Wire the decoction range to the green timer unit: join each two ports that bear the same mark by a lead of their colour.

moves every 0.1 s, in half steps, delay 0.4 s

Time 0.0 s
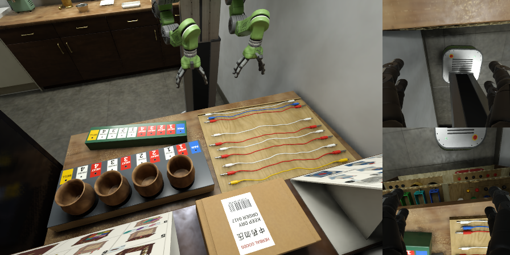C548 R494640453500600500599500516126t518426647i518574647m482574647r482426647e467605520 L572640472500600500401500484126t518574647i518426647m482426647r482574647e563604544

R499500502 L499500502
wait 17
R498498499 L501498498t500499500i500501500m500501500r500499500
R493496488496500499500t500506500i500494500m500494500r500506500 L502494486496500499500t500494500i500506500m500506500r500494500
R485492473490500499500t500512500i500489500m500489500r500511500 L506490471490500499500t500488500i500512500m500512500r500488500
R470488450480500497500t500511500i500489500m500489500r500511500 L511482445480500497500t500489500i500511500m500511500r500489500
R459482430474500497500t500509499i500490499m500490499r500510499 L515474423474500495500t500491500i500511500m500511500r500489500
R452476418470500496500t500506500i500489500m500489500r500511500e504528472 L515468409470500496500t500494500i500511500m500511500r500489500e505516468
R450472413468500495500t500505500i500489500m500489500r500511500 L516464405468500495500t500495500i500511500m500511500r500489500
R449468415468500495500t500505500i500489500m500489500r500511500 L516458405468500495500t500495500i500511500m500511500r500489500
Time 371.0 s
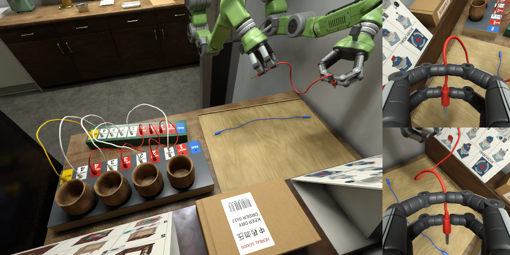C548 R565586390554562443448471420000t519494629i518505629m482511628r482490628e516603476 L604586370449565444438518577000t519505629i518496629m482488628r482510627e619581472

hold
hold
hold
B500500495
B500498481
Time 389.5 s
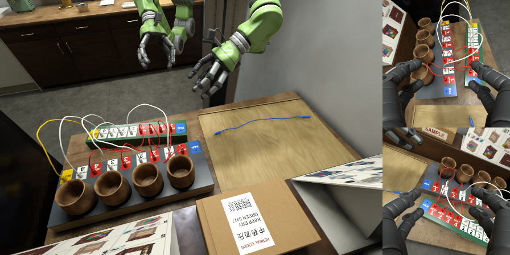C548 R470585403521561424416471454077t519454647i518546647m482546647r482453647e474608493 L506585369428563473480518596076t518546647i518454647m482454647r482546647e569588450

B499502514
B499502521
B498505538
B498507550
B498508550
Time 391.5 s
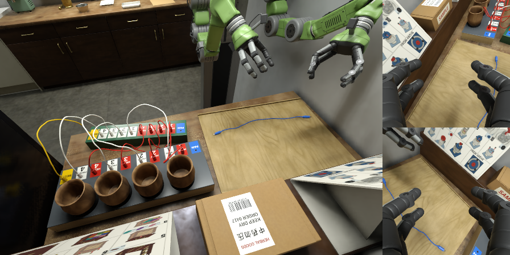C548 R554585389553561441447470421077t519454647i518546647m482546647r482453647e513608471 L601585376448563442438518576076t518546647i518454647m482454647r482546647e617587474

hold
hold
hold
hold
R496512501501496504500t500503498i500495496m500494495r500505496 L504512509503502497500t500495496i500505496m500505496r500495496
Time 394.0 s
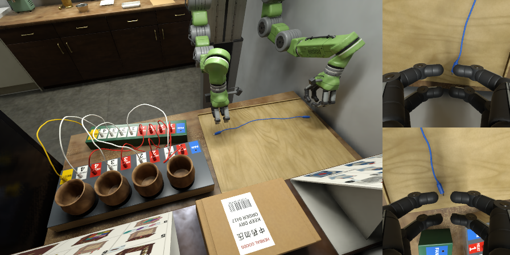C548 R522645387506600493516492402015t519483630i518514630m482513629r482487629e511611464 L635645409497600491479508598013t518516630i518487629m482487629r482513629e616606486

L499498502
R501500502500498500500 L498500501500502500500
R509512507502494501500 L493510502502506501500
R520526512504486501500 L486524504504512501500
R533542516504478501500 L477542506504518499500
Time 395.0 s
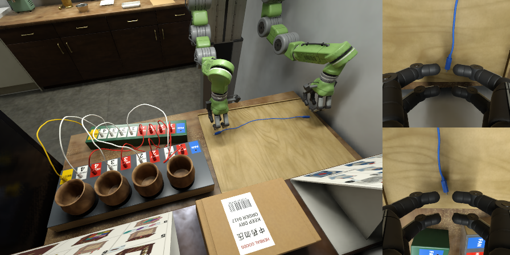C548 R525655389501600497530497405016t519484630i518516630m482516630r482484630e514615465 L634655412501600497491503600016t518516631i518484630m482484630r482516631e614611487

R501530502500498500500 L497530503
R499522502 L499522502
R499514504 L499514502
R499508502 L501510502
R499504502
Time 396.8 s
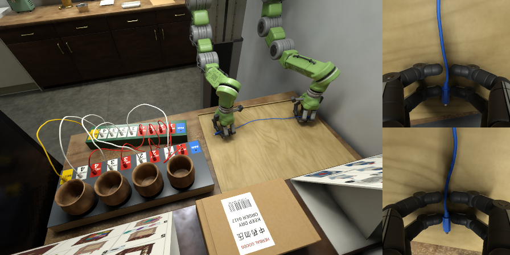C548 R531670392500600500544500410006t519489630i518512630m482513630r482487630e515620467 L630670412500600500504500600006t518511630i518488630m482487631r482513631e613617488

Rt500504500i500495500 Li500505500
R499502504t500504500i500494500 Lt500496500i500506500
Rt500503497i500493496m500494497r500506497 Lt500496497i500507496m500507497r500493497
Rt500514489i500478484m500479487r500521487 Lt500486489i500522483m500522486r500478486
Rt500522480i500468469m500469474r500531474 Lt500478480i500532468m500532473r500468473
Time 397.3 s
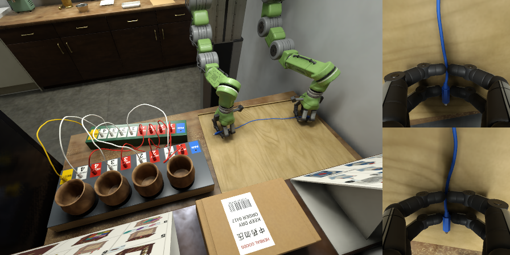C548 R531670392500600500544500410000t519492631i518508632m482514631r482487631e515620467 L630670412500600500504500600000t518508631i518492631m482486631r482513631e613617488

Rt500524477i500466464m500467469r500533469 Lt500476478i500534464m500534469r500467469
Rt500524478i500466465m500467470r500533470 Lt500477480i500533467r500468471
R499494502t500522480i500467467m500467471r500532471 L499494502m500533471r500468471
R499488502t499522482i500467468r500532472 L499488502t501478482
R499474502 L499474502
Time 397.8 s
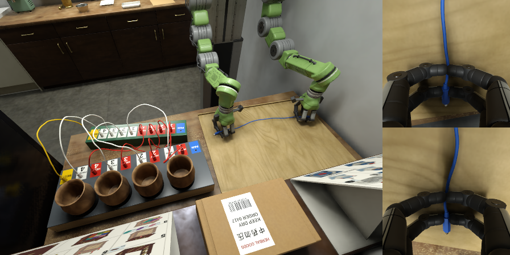C548 R531671392500600500544500410000t519495629i518505629m482511629r482490628e515620467 L630671412500600500504500600000t518505629i518495629m482489629r482510629e613617488

R499462502 L498462501
R503446503499502498500t500522481 L496448499499498502500
R507440504499504496500 L492440498499498504500
R521438508497510489500e501484498 L482436491495494509500
R534440512492518483500 L472438482491488516500
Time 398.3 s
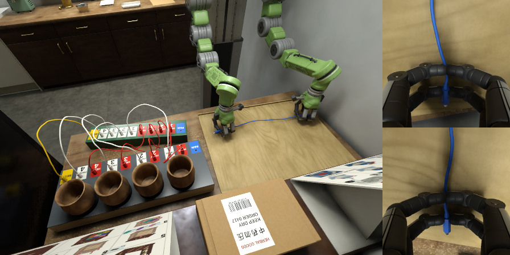C548 R531666392500600500544500410000t518495629i518505629m482511628r482490628e515619467 L630666412500600500504500600000t519505629i518495630m482489629r482510628e613615487

R542442514489522478500i500467467 L465440476490484520500
R546440515491524474500 L462440473490484522500
R546440513491524474500 L461438470487484523500
R543438510491524474500 L463436469487484523500i500533466
R541434509491524474500 L464434467487482523500
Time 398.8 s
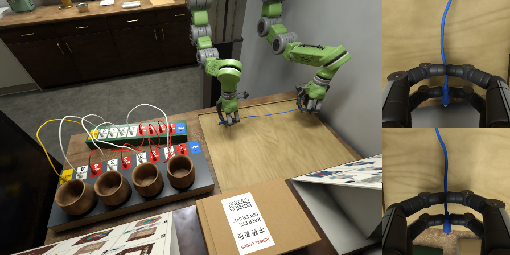C548 R537651394511599494532491406000t518495629i518505630m482511628r482490628e515615469 L624651408490599494496505600000t519505629i518495630m482489629r482510628e614607485

R539430509491524474500 L466432467487482523500
R536428506489524474500 L468430466487484523500
R532426505489526474500 L470426465487484523500
R530424504489526474500 L472424465487484523500
R528422504489524474500 L472422465487482523500
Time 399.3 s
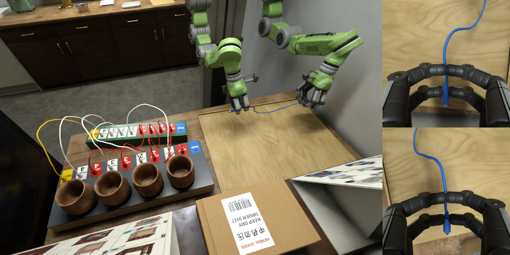C548 R549634396531593481507477403000t518495629i518506630m482511628r482490628e515613474 L614634399472594481479514597000t519505629i518495630m482489629r482510628e615599483

R525420501489524474500 L475420464485482523500
R522418502491524474500 L479420465485484523500
R518418503491524474500 L481416465487484523500
R514416502489524474500 L483414466487482523500
R510414501489524474500 L485414465487482523500
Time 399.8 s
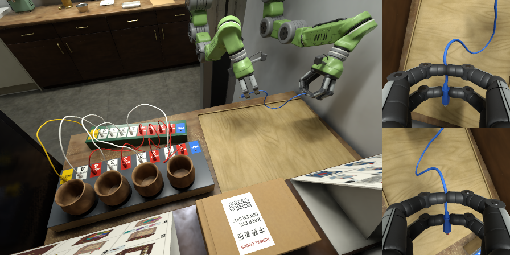C548 R558614396545581463479469407000t518495629i518506630m482511628r482490628e515611478 L606614388458584465461518590000t519505629i518495630m482489629r482510628e616591480

R508414502490524476500 L488416468487484523500
R505432504491520481500 L491432474489488518500
R503452503494514486500 L495452482490490512500
R501474502496506493500 L496474491494494507500
L498488499
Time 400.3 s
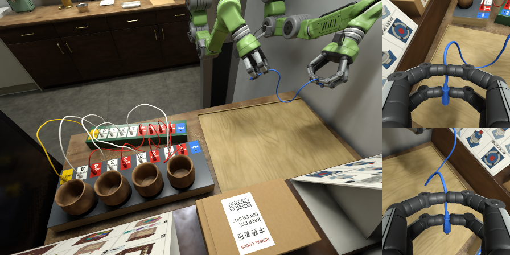C548 R562591395551567446452469418000t518495629i518506630m482511628r482490628e516607479 L602592378448569449444518581000t519505628i518495630m482489629r482510628e617584476

hold
hold
hold
hold
hold
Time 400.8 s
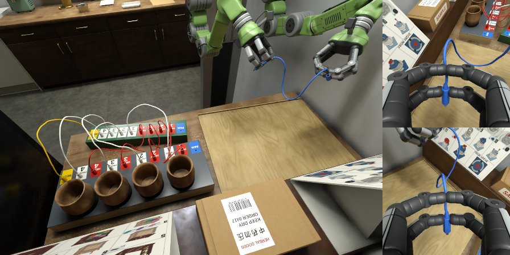C548 R562585395552561440445470422000t518495629i518506630m482511628r482490628e516606479 L601585375447564444440518578000t519505628i518495630m482489629r482510628e618582476

R501498504
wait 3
B500500496
B500498482
R498498501 B501495464
L495498503 B501493451
B501492450
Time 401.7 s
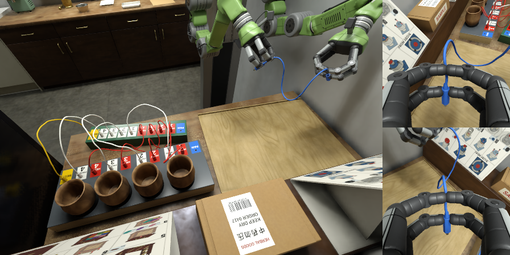C548 R562585395552561440445470422000t518495629i518506630m482511628r482490628e516606479 L601585375447564444440518578000t519505628i518495630m482489629r482510628e617582476

B501494460
B501496479
B500498486
B501497477
B501495459
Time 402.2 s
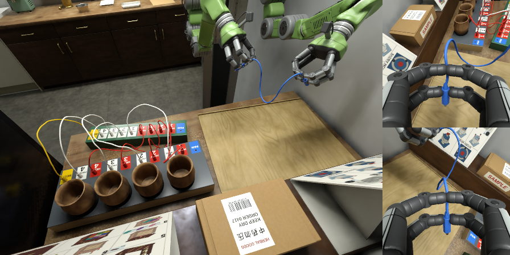C548 R538585394543561434435470430000t518495629i518506630m482511628r482490628e504606484 L574585369440564452451518585000t519505628i518495630m482489629r482510628e603582466

B502493450
B502493453
B502495467
B501497483
B501498484
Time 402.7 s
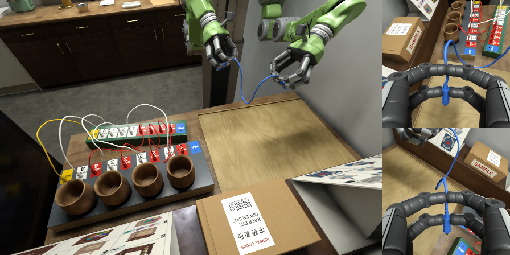C548 R522584396535561429428470437000t518495629i518506630m482511628r482490628e495606489 L555585367435563459460517590000t519505628i518495630m482489629r482510628e592582459

B502497470
B503495454
B503493450
B502494459
B502496477
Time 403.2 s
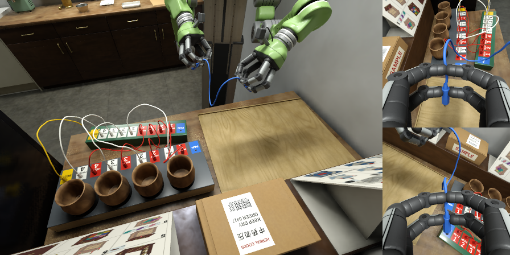C548 R503584398528561426422470445000t518495629i518506630m482511628r482490628e488606493 L533585366431564466470518594000t519505628i518495630m482489629r482510628e581583454

hold
hold
hold
hold
hold
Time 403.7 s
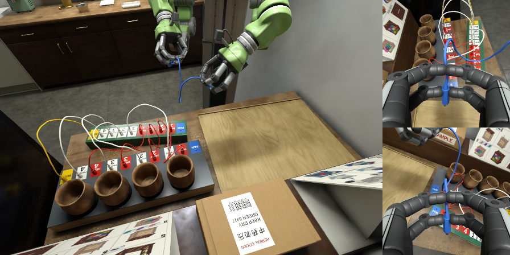C548 R479585404519561423415471456000t518495629i518506630m482511628r482490628e479606500 L505585369428564475483518597000t519505628i518495630m482489629r482510628e568582450

hold
hold
hold
hold
hold
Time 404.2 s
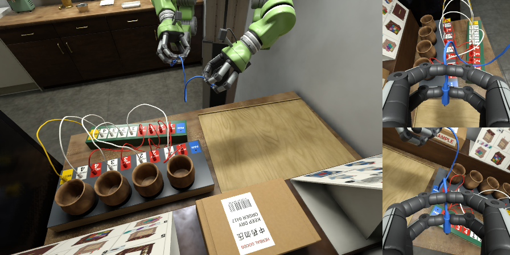C548 R482585404518561423415470456000t518495629i518506630m482511628r482490628e480606499 L508585368427564475482518597000t519505628i518495630m482489629r482510628e568582450

hold
hold
hold
R500508500497502497500 L501508502499498502500
R505520495493506496500 L506520502500496506500
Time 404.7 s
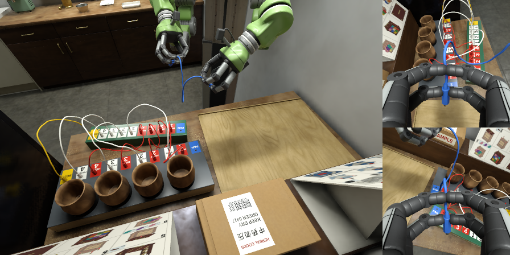C548 R482585404518561423415470456000t518495629i518506630m482511628r482490628e480606499 L507585368427564475482518597000t519505628i518495630m482489629r482510628e568582450

R511536491488512492500 L512538501499494512500
R512550487484516489500 L517550499499490518500
R513566483482520484500 L521566498498488522500
R514576481478524483500 L524576496499486527500
R511580484474526482500 L521582498499484527500
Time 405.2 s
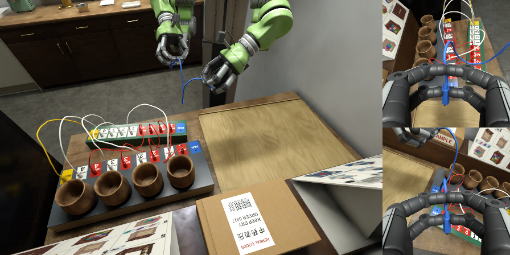C548 R482587403517558421414471459000t518495629i518506630m482511628r482490628e481611502 L508588368426562474480517596000t519505628i518495630m482489629r482510628e570587452

R507580490474526482500 L518580497499484527500
R504580495474524482500 L511580499497486526500
R500580500474524482500 L506582500497486526500
R497580503474526482500 L504582501499484527500
R495578503474524482500 L499578502499484527500
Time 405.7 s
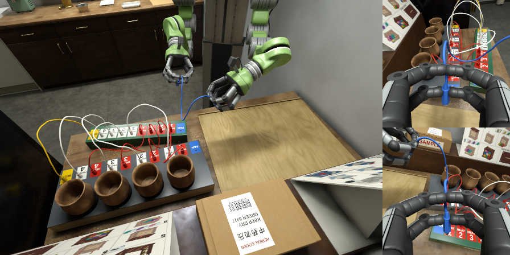C548 R485606397507541409404479483000t518495629i518506630m482511628r482490628e486628517 L513606367418545463465512593000t519505628i518495630m482489629r482510628e575606463

R495572496475520485500 L492572500497486526500
R493560488479518488500 L478560496495490524500
R493544473479512492500 L458546488495492519500
R492530460482508497500 L440530483494496515500
R492518454485504500500 L432518483493498510500
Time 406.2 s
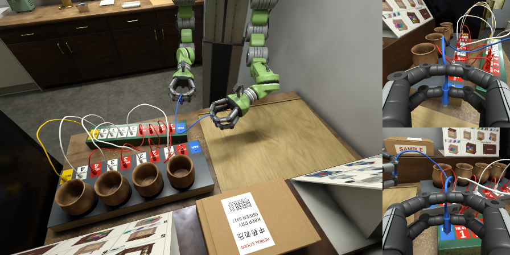C548 R484626397492520402400493507000t518495629i518506630m482511628r482490628e488637532 L514627366416524452451504587000t519505628i518495630m482489629r482510628e577621473

R491510458489500503500 L435508486493498509500
R492504469493500502500 L450504492496500507500
R497502482496500501500i500466466 L466500497
R500498492498500501500 L484498500498500501500
hold
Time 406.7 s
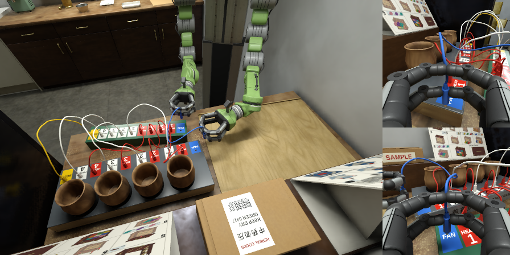C548 R482635387484506401401500516000t518495629i518506630m482511628r482490628e488640525 L501636361416509447447501585000t519505628i518495630m482489629r482510628e572624469

R499498502
hold
hold
hold
R499498502 L499498502
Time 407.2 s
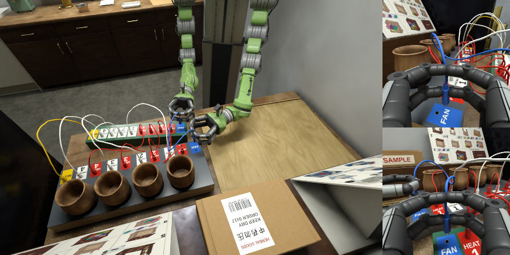C548 R482636383485503401401499515000t518495629i518506630m482511628r482490628e488640522 L495636360416506447447501585000t519505628i518495630m482489629r482510628e570624467

R498498501 L498496501
hold
hold
hold
R501508498 L503510490
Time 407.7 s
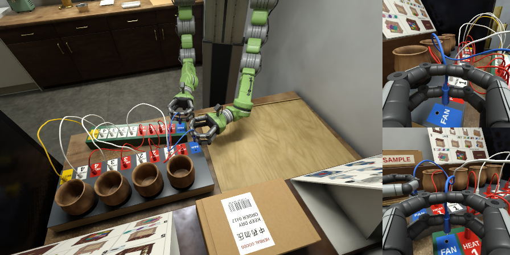C548 R481636383485503401401499515000t518495629i518506630m482511628r482490628e488640522 L495636360416506447447501585000t519505628i518495630m482489629r482510628e570624467

R502520492 L503522480
R501526490 L503528480
R502524492 L502526484
R501518498 L502518492
R501510502 L502510501
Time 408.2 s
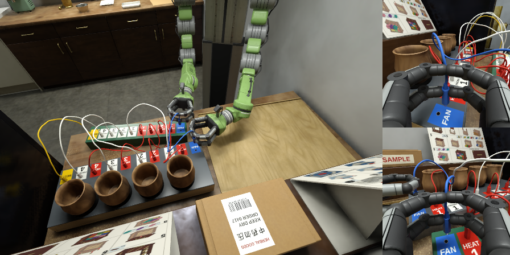C548 R481638382484503401401499515000t518495629i518506630m482511628r482490628e488641521 L495639358416506447447501585000t519505628i518495630m482489629r482510628e569624465

R499506504 L501508504
R501508502 L499506504
R499512502 L499510502
R499514502 L501512502502500499500
R499512502m500467472 L501514502
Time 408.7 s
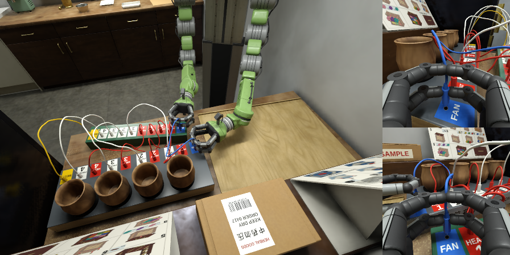C548 R481643381485503401401499515000t518495629i518506630m482511628r482490628e488642520 L495644355416506447447501585000t519505628i518495630m482489629r482510628e569624462

R501512504 L503514505503500497500
hold
R499510502 L501512502
hold
hold
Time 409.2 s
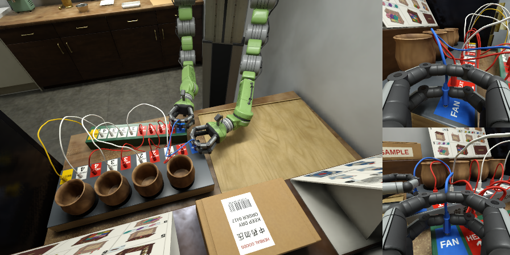C548 R481645381485502401401499515000t518495629i518506630m482511628r482490628e488642520 L495645356416507447447501585000t519505628i518495630m482489629r482510628e569623461

R499518502 L501520504502500499500
R499526502 L501530502503500497500
R499530502 L501536502
R499530502 L503540505502500499500
R499532502500500500500 L501532502499500502500
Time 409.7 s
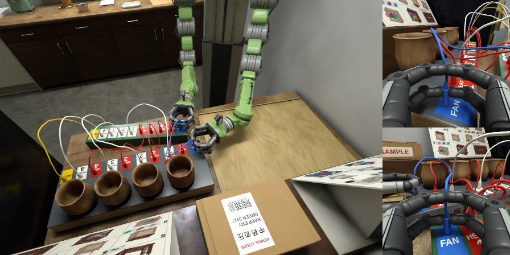C548 R481645381485502401401499515000t518495629i518506630m482511628r482490628e488642520 L495646355416508447447501585000t519505628i518495630m482489629r482510628e568623461

L501532502499500504500
hold
hold
hold
R498514501 L499516502
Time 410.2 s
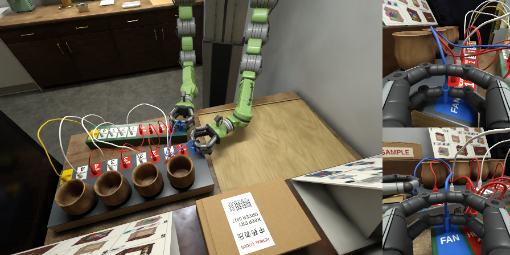C548 R482646382485499401401499515000t518495629i518506630m482511628r482490628e488643519 L495647356416506446446502584000t519505628i518495630m482489628r482510628e568623460

R498500501 L499502502
R498496501 L500496500
R499494502 L499494502
L501494502499500502500
hold
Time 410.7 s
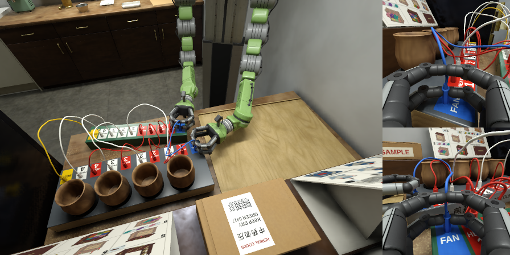C548 R482646381485501401401499515000t518495629i518506630m482511628r482490628e488643520 L496647356416506446446501584000t519505628i518495630m482489628r482510628e569624461

R499494502
hold
hold
R499496502 Li500533467m500532472r500468472
R501498502 Lt500488496i500524485m500524489r500476489
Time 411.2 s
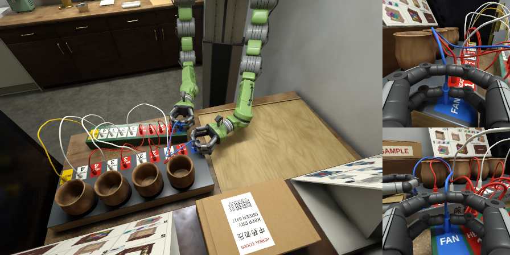C548 R481646381485502401401499515000t518495629i518506630m482511628r482490628e488643521 L496647356416506447447500584000t519505628i518495630m482489628r482510628e569624462

R501500502 L501498502t500515514i500493510m500495512r500505512
R501504502 L503500503t500535517i500463516m500473516r500528516
R501506502 L507500506t500542513i500456512m500462514r500537514
R499508502 L517502513t500528505i500464506m500468507r500532507
L539500525t500510501i500486501m500485502r500514502
L553494534502500499500i500498500m500497500r500503500
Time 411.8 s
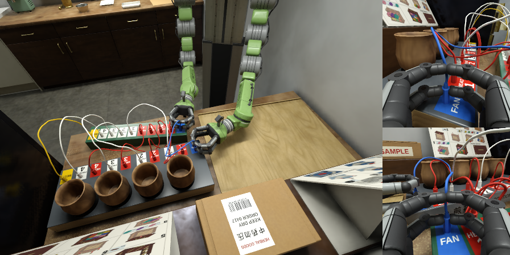C548 R482646381485501401401499515000t518495629i518506630m482511628r482490628e488643521 L497646356416506446446501584003t519512638i518493637m482487636r482513636e569624462

R501508502500502500500 L568492538505500495500
L575488536507502491500
L581480531507502490500
L578470524507500490500
L564470516507500491500
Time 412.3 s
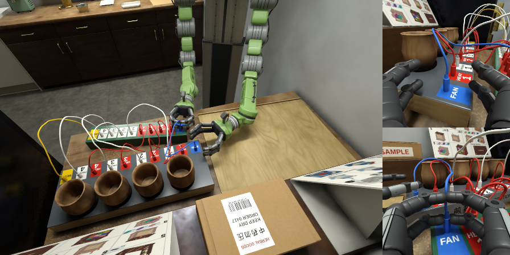C548 R481646381485501401401499515000t518495629i518506630m482511628r482490628e488643520 L505646361416507446446500584077t519546647i518453647m482453647r482547647e574628470

L547476511504500493500
L526486505
hold
hold
hold
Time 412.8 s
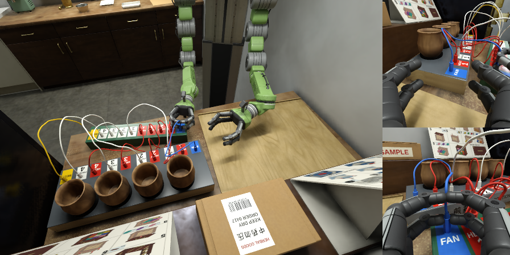C548 R482646381484500401401499516000t518495629i518506630m482511628r482490628e488643520 L524640368417518447446500584077t519546647i518453647m482454647r482547647e580628478

hold
hold
hold
L500500500
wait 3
R499506502t500520485i500469473m500470478r500529479 L499490502501502496500
Rt500502505i500489499m500488502r500511502 L499478502502504494500
R501502504t500474516i500525515m500520517r500479517 L500462500501506490500
R501500504t500462515i500539514m500531515r500468516 L498450499499508487500
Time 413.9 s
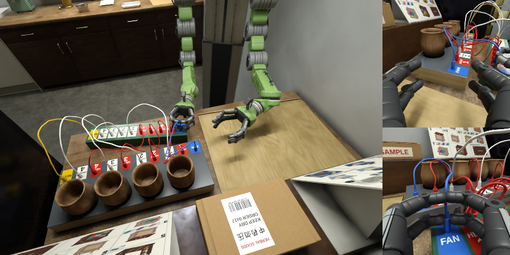C548 R482646381484500401401499516000t518495629i518506630m482511628r482490628e488643520 L526639368417519447446500584077t519546647i518453647m482454647r482547647e581627478

R501494511t500462508i500542510m500539510r500461511 L496442499500510485500
R503490528500500500500t500482502i500523503m500529504r500478504 L498440501502510484500
R502484551502500499500t500496500i500509500m500526502r500492500 L497434503500510484500
R503478571506500500500i500504500m500523500 L495428505501510482500
R506468583511498499500t500499500i500501500m500514499 L492424506502512480500
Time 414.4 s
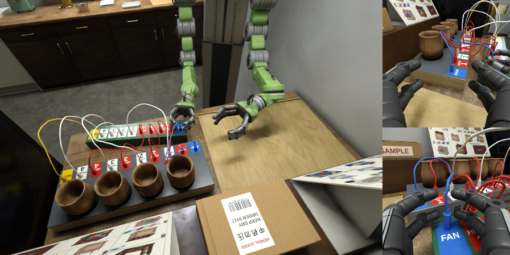C548 R482646382484501401401499516051t518465646i518532646m482526644r482468645e488643522 L526631368416525451451504587077t519546647i518453647m482454647r482547647e581623474

R508456581515498498500t500499500i500499500m500497499 L495422505500512479500
R510440559518492503500m500490500 L497432503499512481500
R510428532520486510500 L498444501500510484500
R508416508523482515500 L498452499501508488500
R507410498525478515500 L496456501501508488500
